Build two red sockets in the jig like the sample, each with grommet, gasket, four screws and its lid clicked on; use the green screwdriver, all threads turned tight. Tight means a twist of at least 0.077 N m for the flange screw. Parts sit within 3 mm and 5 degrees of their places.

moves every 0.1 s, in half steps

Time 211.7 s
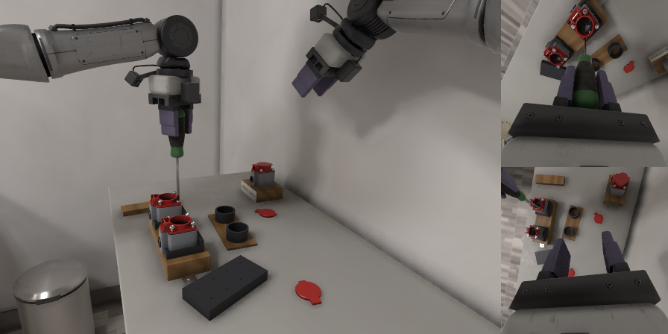C517 R528508412452574547570500572050e568479311 L462533409500600499560501580029e393495367

L500506500500626498500
L500506500500626498500e454496612
L500506500502626498500
L500506500500626498500
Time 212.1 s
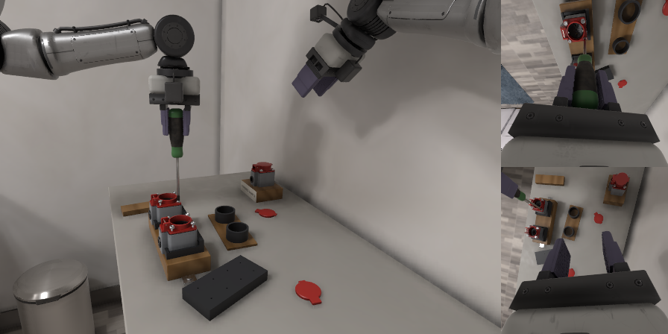C517 R528508412452574547570499572050e568479311 L462533409500600499600500503029e383494390

L500506500500624498500
L500506500500624500500e487476603
L500506500500626498500
L500506502500626498500
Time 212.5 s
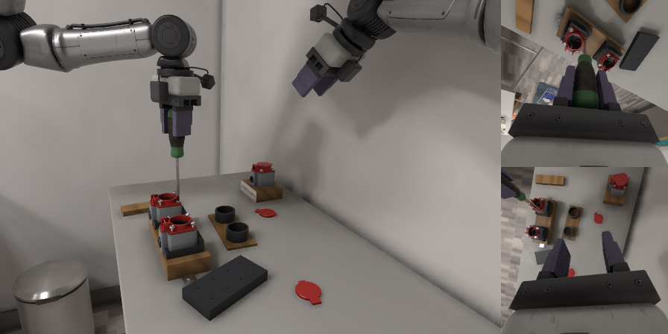C517 R528508412452574547570499572050e568479311 L462533409499600499565500424029e381490410

L500506500500626498500
L502506500500626498500
L502506500500624500500
L502506500500624500500
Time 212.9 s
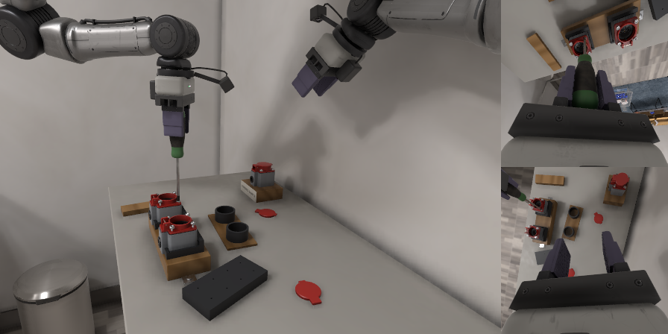C517 R528508412452574547570499572050e568479311 L462533409498600500482500402029e383484427

L500506500500626498500e522460578
L500506500500626498500
L500506500500626498500
L502506500500626500500
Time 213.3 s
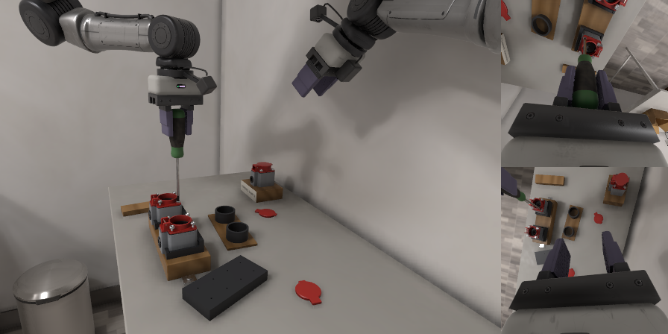C517 R528508412452574547570499572050e568479311 L462533409499600501412500453029e388476442

L502506500500618500500
L500506500500576498500
L498506500502530498500
hold
